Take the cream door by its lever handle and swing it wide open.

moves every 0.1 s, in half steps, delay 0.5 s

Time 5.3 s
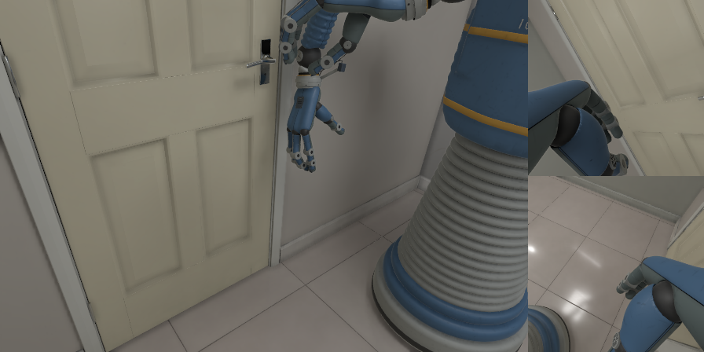C530 R554636523555583512438550440153t526483696i537667698m507668700r478668694e568462522 L518543451451585517585551489034t527454697i537396699m507392699r478390694e645419406

R547620517496498501500e503628527 L489510589508526519500
R550618517496498501500 L490510590506526520500
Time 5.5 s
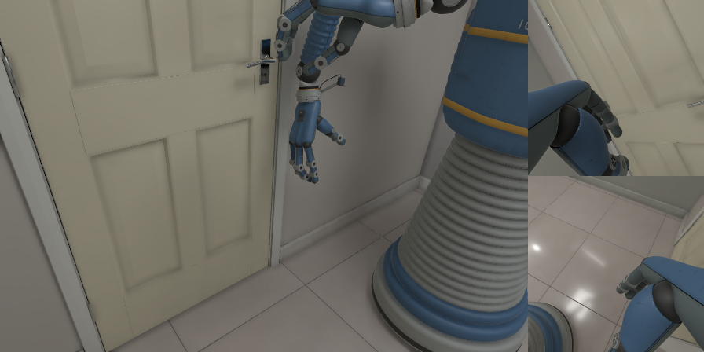C530 R557647524557581511440551438153t526483696i537667698m507668700r478668694e565472524 L517544459447582522581556483041t526459698i537392699m507391699r478390694e642424404

R553618522496500501500 L491512588506524520500
R554616524496500501500 L492510589507524522500
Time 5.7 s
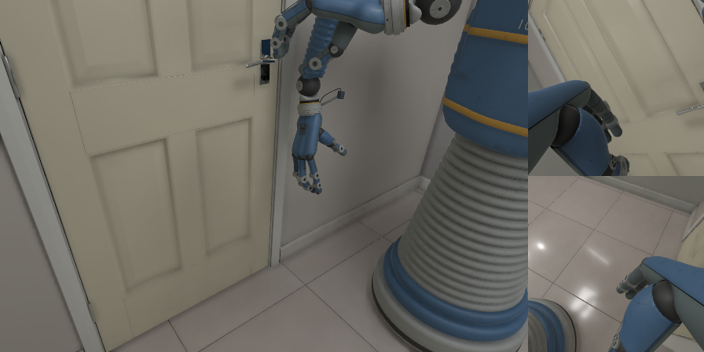C530 R561658525559580511442552437153t526483696i537667698m507668700r478668694e564484526 L515545468445579527576561478042t526459698i537391700m507391699r478390694e638430402

R556612530497502502500e525622538 L493510588507524522500
R560610532497502502500 L495510590506526520500
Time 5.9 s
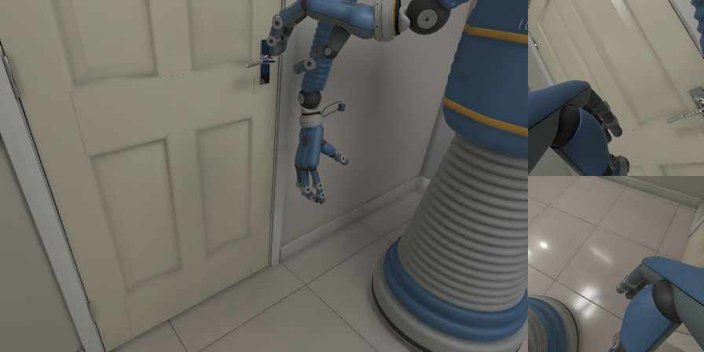C530 R565670526560579511443552436153t526483696i537667698m507668700r478668694e563495528 L513546476443575533570566473042t526459698i537391700m507391699r478390694e635437401

R565606536498504504500 L495510590506526520500
R568604541 L495508590506526520500
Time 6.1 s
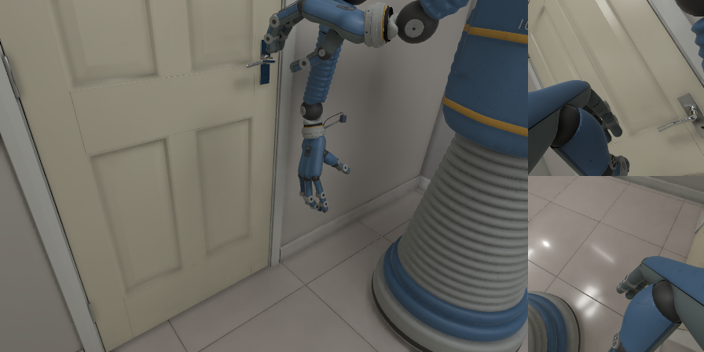C530 R569680528561578511445552435153t526483696i537667698m507668700r478668694e564505530 L512547484441571538564570468042t526459698i537391700m507391699r478390694e632443401

R562592543497506507500 L497508583505522518500
R554576539e537582545 L499506570504518517500
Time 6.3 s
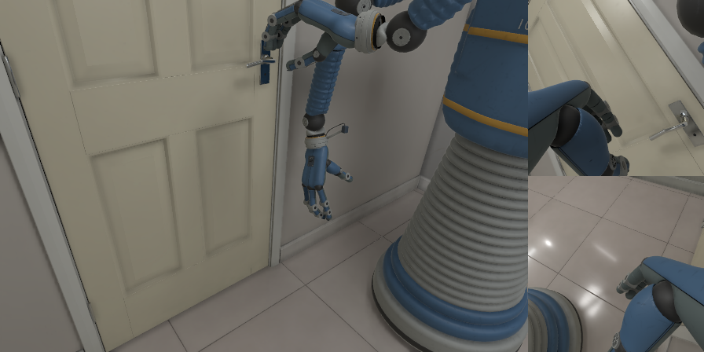C530 R574691530563577510446552434153t526483696i537667698m507668700r478668694e565516534 L511548493440567544557574465042t526459698i537391700m507391699r478390694e629450402

R537554531 L500504550503512512500
R525534520499504506500 L500500533503508508500
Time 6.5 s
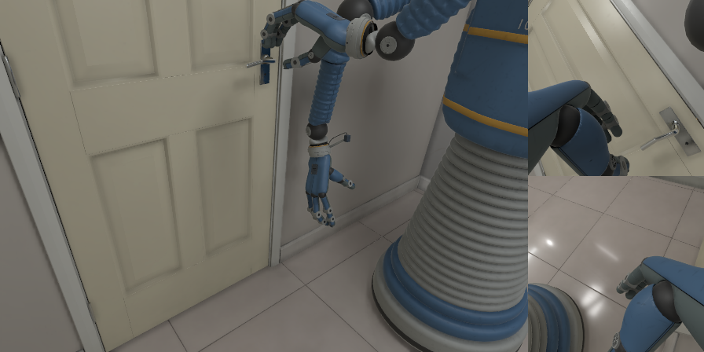C530 R580701533563577509446552434153t526483696i537667698m507668700r478668694e568527537 L510549501440563549550578462042t526459698i537391700m507391699r478390694e626456404

R514516510 L502500518502506503500
R508504504 L502498506501502502500
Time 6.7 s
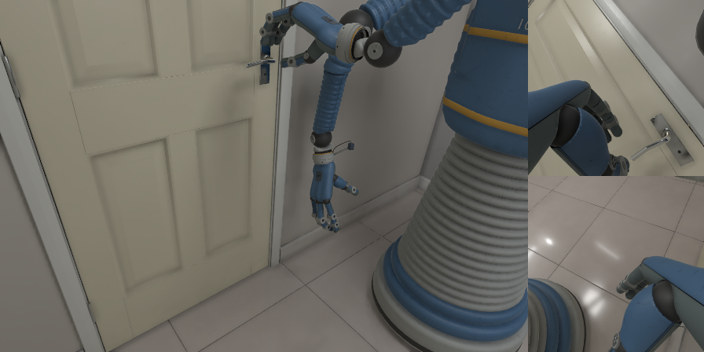C530 R586711537563577508445552434153t526483696i537667698m507668700r478668694e571536541 L509549510440558555541581459042t526459698i537391700m507391699r478390694e624462407

hold
L503496498
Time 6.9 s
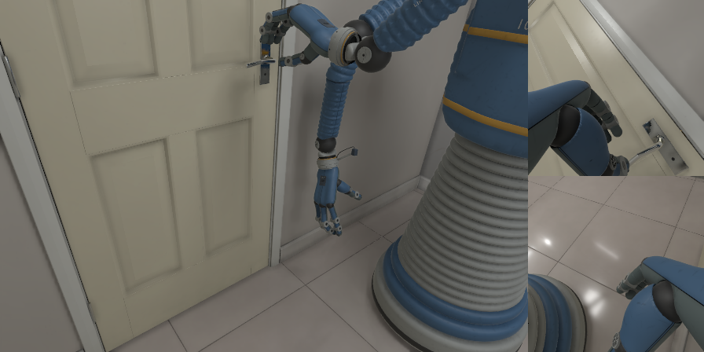C530 R589716539563578507444551435153t526483696i537667698m507668700r478668694e574544546 L509550515441556558537583458042t526459698i537391700m507391699r478390694e622467411

hold
hold
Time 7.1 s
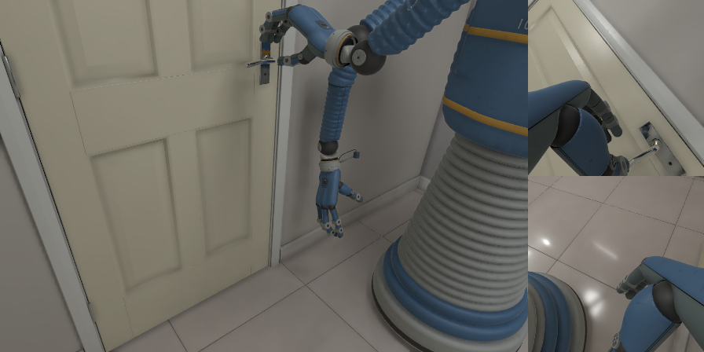C530 R592721542562578505443550435153t526483696i537667698m507668700r478668694e576548548 L509550519441553561532585457042t526459698i537391700m507391699r478390694e620470414

hold
L504496499
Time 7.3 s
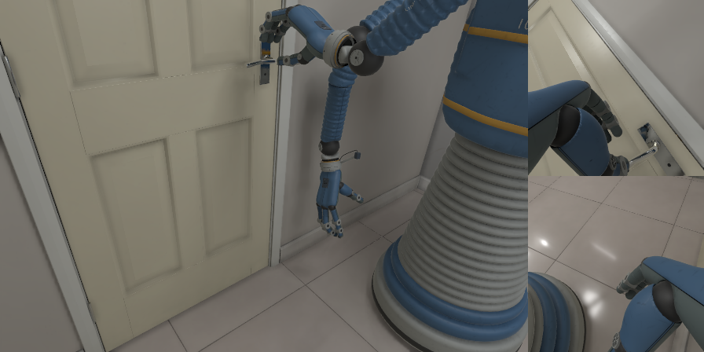C530 R593721542561579505442549435153t526483696i537667698m507668700r478668694e576549549 L509550520441553561532585457042t526459698i537391700m507391699r478390694e620471415

R503494498 L506494498
R503492498 L506492498
hold
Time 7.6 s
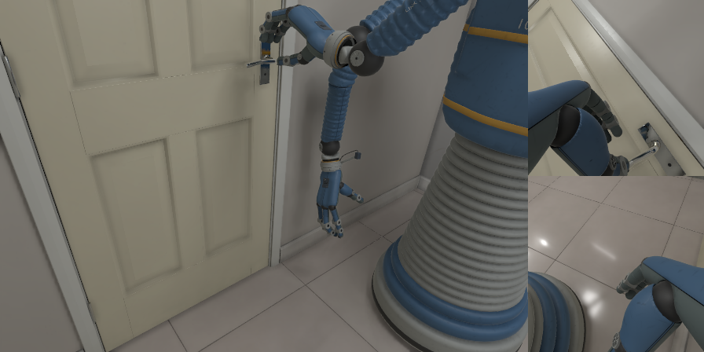C530 R593722542561579505442549435153t526483696i537667698m507668700r478668694e576548549 L509550520441553561532585458042t526459698i537391700m507391699r478390694e620471415

R503494501
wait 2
L499504506
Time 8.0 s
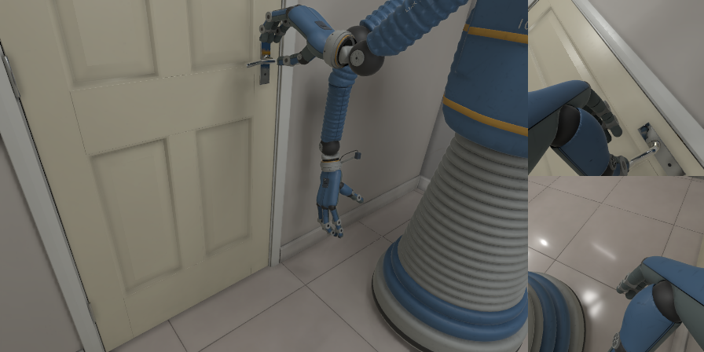C530 R593721542561579505442549435153t526483696i537667698m507668700r478668694e576548549 L509550520441553561532585458042t526459698i537391700m507391699r478390694e620471415

L493516514
L479536533
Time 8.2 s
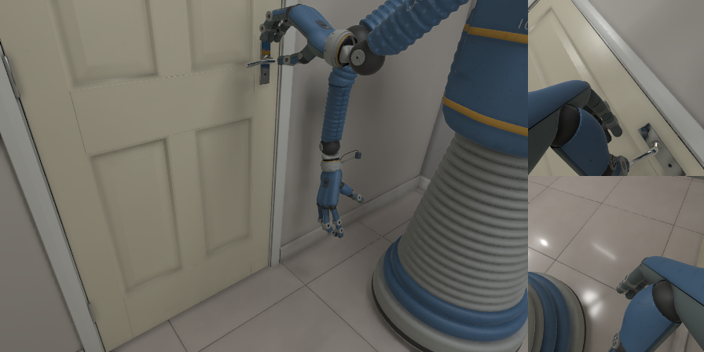C530 R593721542561579505442549435153t526483696i537667698m507668700r478668694e576548549 L509550520441553561532585458042t526459698i537391700m507391699r478390694e620471414

L465550549
Re505506497 L456558560e486614562
L451556561498500501500e491628556
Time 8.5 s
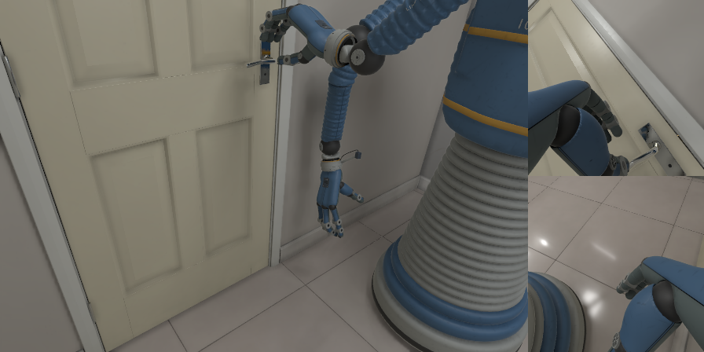C530 R593721542561579505442549435153t526483696i537667698m507668700r478668694e576548549 L509550520441553561532585458042t526459698i537391700m507391699r478390694e620471414

L456548550e497626550
L463536539t500495500i500505500m500504500r500504500e501602557
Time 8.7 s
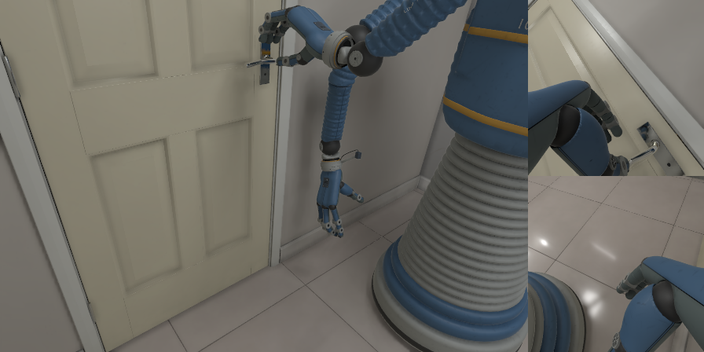C530 R593721542561579505442549435153t526483696i537667698m507668700r478668694e576548549 L508551521441553561532585458042t526459698i537391700m507391699r478390694e620472416

L477522527t500494500i500506500m500505500r500505500e503576548
L487510516i500506500m500505500r500505500e503558534
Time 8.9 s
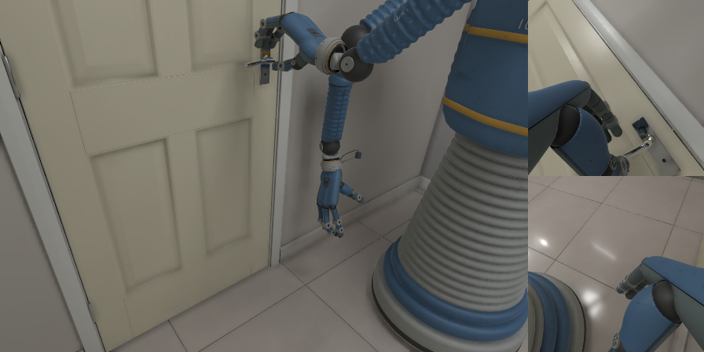C530 R593721542561579505442549435153t526483696i537667698m507668700r478668694e576548549 L505555524442553562532585457042t526459698i537391700m507391699r478390694e618478420

L496502508t500495500i500506500m500505500r500505500e505542516
Lt500496500i500506500m500505500r500505500e503536508
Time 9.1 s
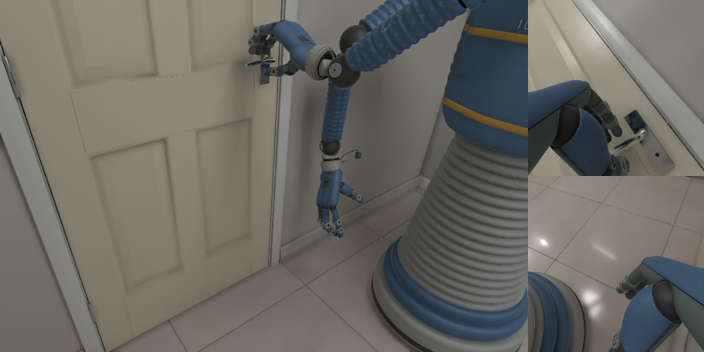C530 R593721542561579505442549435153t526483696i537667698m507668700r478668694e576548549 L501561531443553562532584457042t526459698i537391700m507391699r478390694e617487425

Lt500496500i500506500m500505500r500505500
Lt500496500i500506500m500505500r500505500
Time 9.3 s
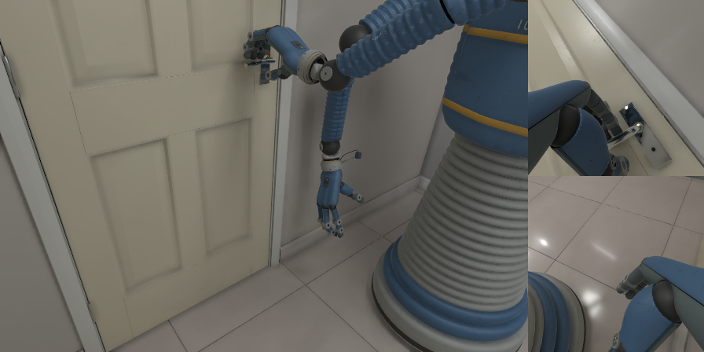C530 R593721542561579505442549435153t526483696i537667698m507668700r478668694e575548549 L497565535443554562531584456041t526459698i537392700m507392699r478391694e617496429

L506500498505500497500t500496500i500506500m500505500r500505500
L506502498507500493500t500496500i500506500m500505500r500505500
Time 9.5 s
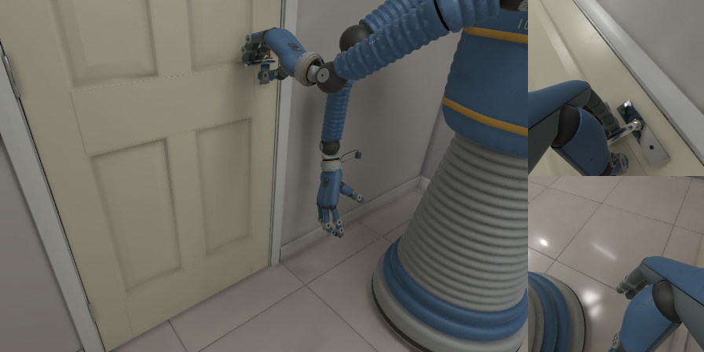C530 R593721542561579505442549435153t526483696i537667698m507668700r478668694e576548549 L494567537443553562531584456031t527454698i537398700m507396699r478396694e618500432

L506510498513500484500t500495500i500507500m500505500r500505500
L507514500517498479500t500495500i500507500m500505500r500505500
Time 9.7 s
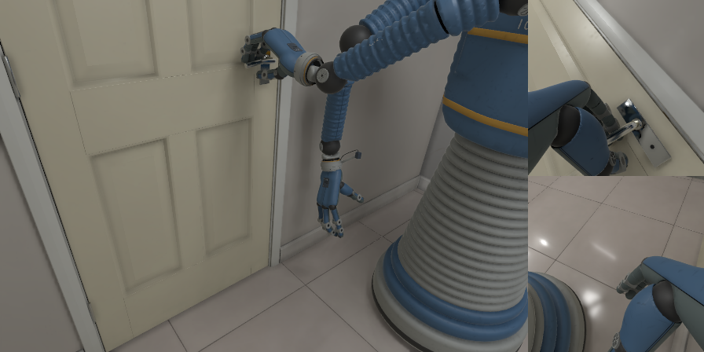C530 R593721542561579505442549435153t526483696i537667698m507668700r478668694e576548549 L494567537442553562532584457024t527451698i537402700m507400700r478399694e618502431

L508522502522498471500t499495500i500506499m500505500r500500499
L511526502524498467500t499495500i500502499m500505500r500499499
